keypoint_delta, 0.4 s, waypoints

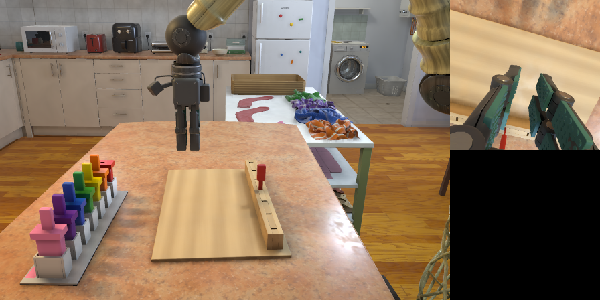R -82 284 857, 0 100 0, -3 0 100, 23. Base. Camera 454, 0 34 94, 100 -1 0

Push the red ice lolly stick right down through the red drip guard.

R655536505503500501500499501
